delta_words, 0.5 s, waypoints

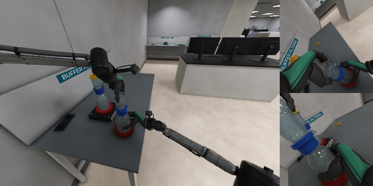R -101 460 383, -93 34 -13, -14 0 99, 78, tips 15 1 124, 21 93 125, 4 94 126, -13 94 122, -27 89 109. L -103 268 385, -2 100 0, -4 0 -100, 50, tips 13 -11 124, 24 -75 125, 6 -76 125, -10 -43 56, -22 -42 51. Base. Camera 533, -1 55 84, 100 1 0

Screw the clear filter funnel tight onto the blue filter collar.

R right 1 away 1 tipaway 0 close 15t501529498i500483501m500491500r500496500l500502500 L right 5 down 4 near 2 tipnear 1 cw 55 close 15t504470494i499515497m501514496r500500500l500500500 B500500500
